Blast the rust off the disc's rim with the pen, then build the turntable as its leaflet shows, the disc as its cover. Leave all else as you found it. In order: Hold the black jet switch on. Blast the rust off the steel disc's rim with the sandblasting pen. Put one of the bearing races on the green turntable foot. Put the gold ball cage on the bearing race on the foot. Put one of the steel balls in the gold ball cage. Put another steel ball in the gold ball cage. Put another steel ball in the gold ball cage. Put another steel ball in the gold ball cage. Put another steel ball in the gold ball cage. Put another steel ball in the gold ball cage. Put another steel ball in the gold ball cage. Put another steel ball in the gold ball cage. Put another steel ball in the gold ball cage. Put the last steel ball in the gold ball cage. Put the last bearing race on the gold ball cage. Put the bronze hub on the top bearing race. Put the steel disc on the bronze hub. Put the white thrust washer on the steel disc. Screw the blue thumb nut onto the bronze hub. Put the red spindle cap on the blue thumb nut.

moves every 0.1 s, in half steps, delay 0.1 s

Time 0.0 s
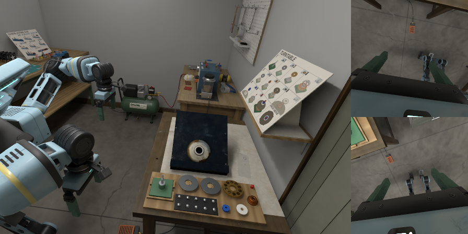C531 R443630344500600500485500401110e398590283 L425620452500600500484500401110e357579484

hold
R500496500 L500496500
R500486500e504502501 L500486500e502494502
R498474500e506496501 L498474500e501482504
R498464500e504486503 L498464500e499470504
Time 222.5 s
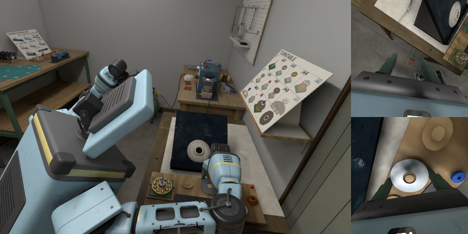C531 R556681403499600500560501420094e545621327 L456619486541590510525499403065e385625502

R500478500500502500492
R486458500e498476498
R460442497500504500500e497466494
R436434494500506500500
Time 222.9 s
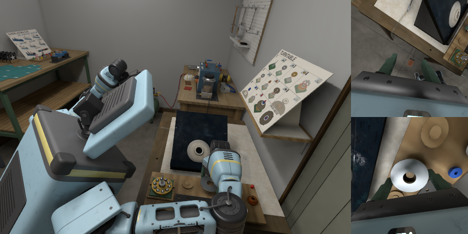C531 R554676403499600500559500419093e545619327 L456619486541591510525499403065e385625502

R422434492500508500500
R416440491500508500500
R414442491500510500500
R411446490500510500500e492462501
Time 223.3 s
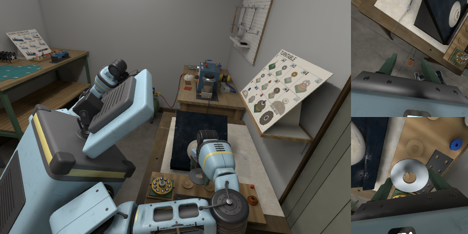C531 R538663401500600500554500416093e544612324 L456619486541591510525499403065e385625502

R405456489500510502500
R401468489500510502500
R399482488500508500500
R401492489500508500500
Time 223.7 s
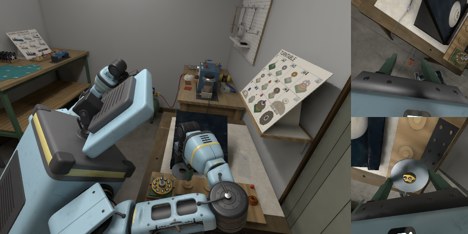C531 R517655399500600500548500412093e543606325 L456619486541591510525499403065e385625502

R409498490500508502500e491476525
R428512492500506502500
R456534496500504502500
R480554499500504502500
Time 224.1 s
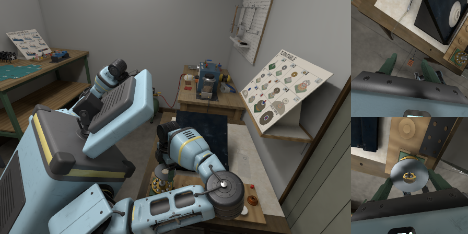C531 R500656396500600500543500410093e541601330 L456619486541590510525499403065e385625502

R494564499
R498556500
R500538500
R500520500
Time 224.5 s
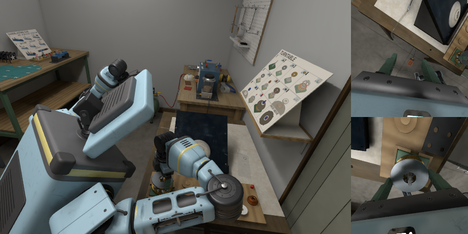C531 R498668396499600500542500409093e543608333 L456619486541591510525499403065e385625502

hold
R500500500
hold
hold
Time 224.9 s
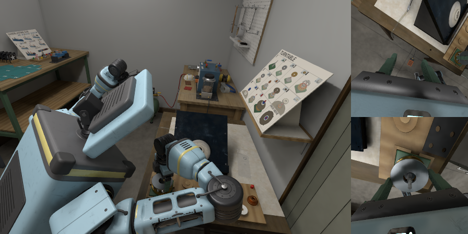C531 R498671396499600500542501409093e543609333 L456619486541590510525499403065e385625502

hold
hold
hold
hold
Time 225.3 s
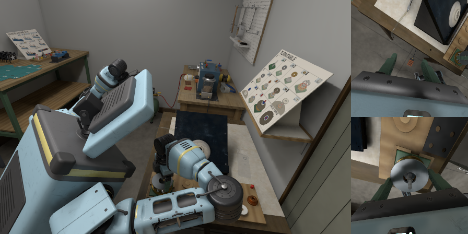C531 R498671396499600500542501409093e543609333 L456619486541590510525499403065e385625502

R500504500500502498500
R500512500
R500516500498500498500
R500514500
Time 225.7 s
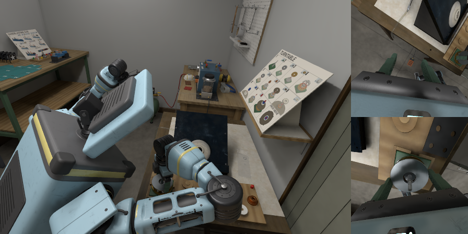C531 R498672396500600500541500409093e543610333 L456619486541591510525499403065e385625502

R500508500500500500500
hold
hold
hold
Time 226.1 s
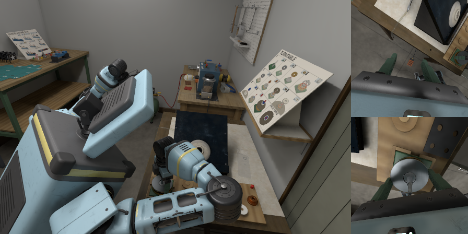C531 R498674396500600500541500409093e543611334 L456619486541590510525499403065e385625502

hold
hold
hold
hold
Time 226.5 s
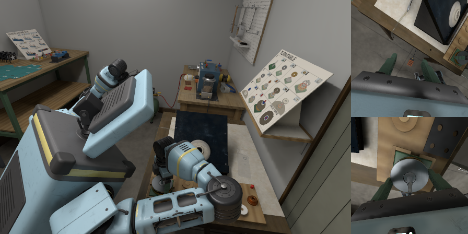C531 R498674396500600500541500409093e543611334 L456619486541590510525499403065e385625502

R500500500500500500512
hold
hold
hold
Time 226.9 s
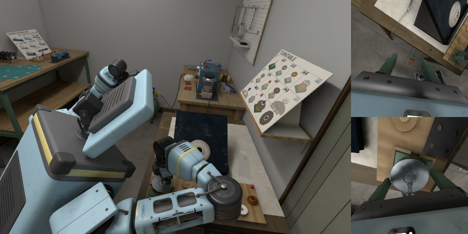C531 R498674396500600500541500409105e543611334 L456619486541590510525499403065e385625502

R500498500
R500484500e496484499
R500462500
R500434500
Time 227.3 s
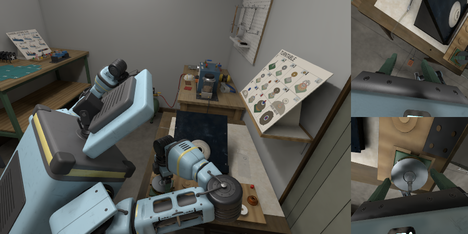C531 R498672396500600500541500409105e543610334 L456619486541590510525499403065e385625502

R506418499500500500495
R531434498
R557462496500500500492
R586490491
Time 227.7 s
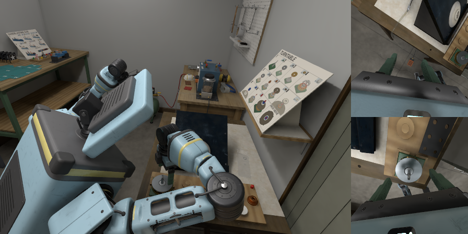C531 R503657396501600500541500409094e542603330 L456619486541590510525499403065e385625502

R602508489500500500492e507518448
R609516488
R610514489500500500493
R610514488
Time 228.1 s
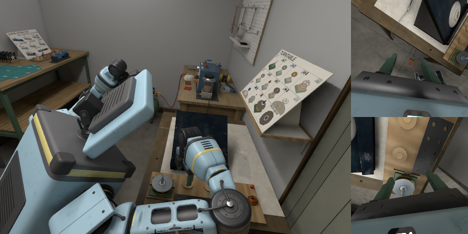C531 R524659394500600500541500409078e543607320 L456619486541590510525499403065e385625502

R610514489498500498492
R608514490e502512488
R608514490500500498492e501508492
R610514489e502512498
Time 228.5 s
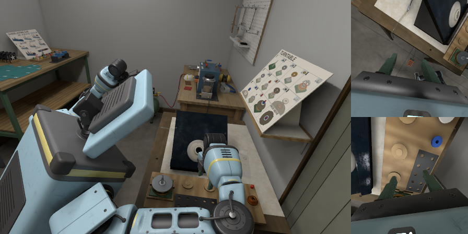C531 R548661392500600500542500409063e544611315 L456619486541590510525499403065e385625502

R610514489500500500494e503512508
R608516490e504512519
R608518492500500498497e504512527
R608522490e503512535
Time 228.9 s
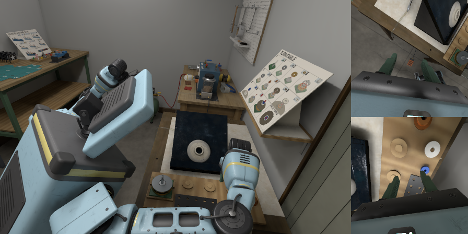C531 R572665389499600500542500409052e544614317 L456619486541590510525499403065e385625502

R604522492
R594524492
R581522495
R559516498
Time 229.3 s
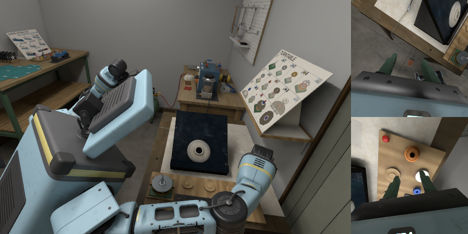C531 R593670387499600500541500409052e545617325 L456619486541590510525499403065e385625502

R534510501
R516504502
hold
hold
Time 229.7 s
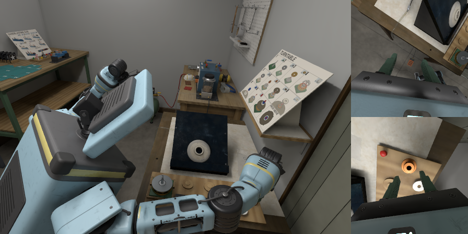C531 R600671387500600500542500409052e545619333 L456619486541590510525499403065e385625502

hold
hold
hold
hold
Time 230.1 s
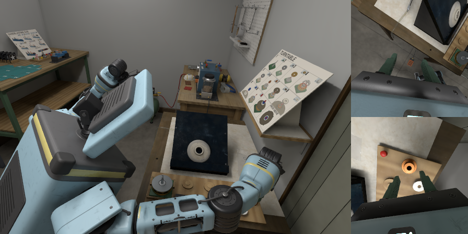C531 R600671387500600500541500409052e545619333 L456619486541590510525499403065e385625502

hold
hold
R506510501
R512522504
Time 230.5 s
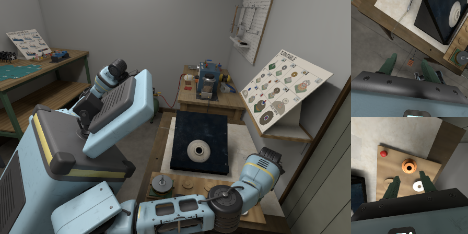C531 R600671387500600500541500409052e545619333 L456619486541590510525499403065e385625502

R516536504
R516540504
R510534501
R502522502
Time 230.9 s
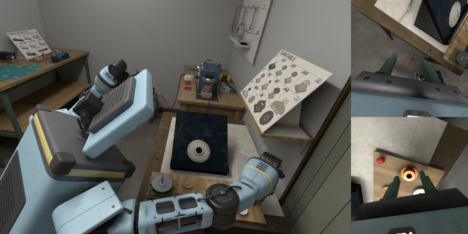C531 R603679388500600500541500409052e544623337 L456619486541591510525499403065e385625502

R500512502
hold
hold
R500498500500500500470
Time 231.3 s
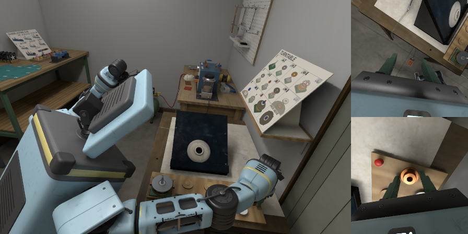C531 R603681388500600500541500409052e544625338 L456619486541590510525499403065e385625502

hold
hold
R500502500
R500500500
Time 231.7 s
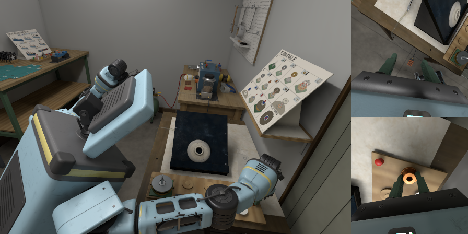C531 R603681388500600500541500409033e544625338 L456619486541590510525499403065e385625502

R500486500
R494470501
R469454504e504468466
R441450504e507462444
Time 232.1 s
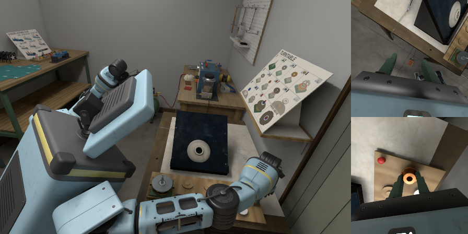C531 R603678388500600500541500409032e544623337 L456619486541591510525499403065e385625502

R419452505
R406458508
R400458511500500502500
R400456511
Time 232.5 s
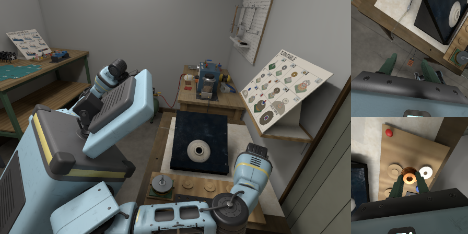C531 R584667389501600500542499409032e545616324 L456619486541590510525499403065e385625502

R400458509e496476471
R400458509e495474479
R398462511e494476483
R396466510
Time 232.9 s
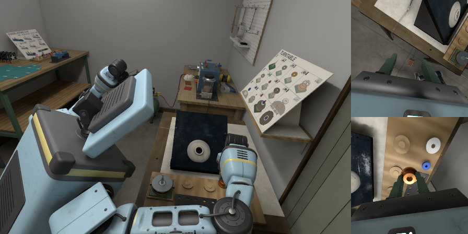C531 R563659391501600499541499409032e544612317 L456619486541591510525499403065e385625502

R396468510
R394474510
R393480512
R393486512e495478520
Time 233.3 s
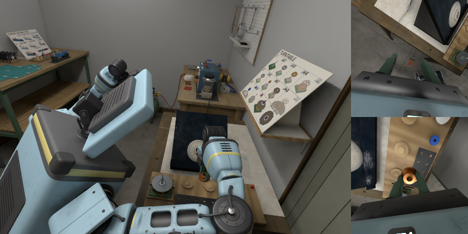C531 R541653393501600499541499409032e543608316 L456619486541591510525499403065e385625502

R391492512e495476524
R390496510e494478531
R391498512e495482538
R396500510e492480545
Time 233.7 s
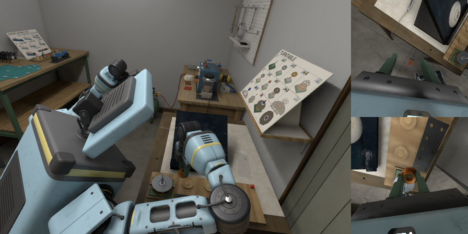C531 R518652395501600499541499409032e542603321 L456619486541591510525499403065e385625502

R406504510
R424508508
R455514504
R482518502
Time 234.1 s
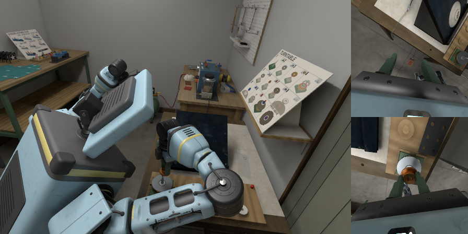C531 R499653397501600499542499409032e541600331 L456619486541591510525499403065e385625502

R496514501
hold
hold
hold
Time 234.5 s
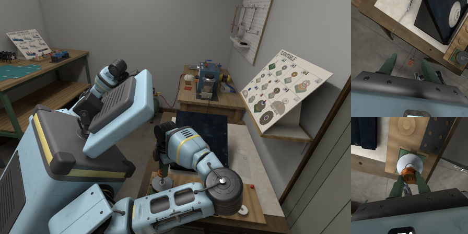C531 R498656397500600499541499409032e541601332 L456619486541590510525499403065e385625502

hold
hold
hold
hold
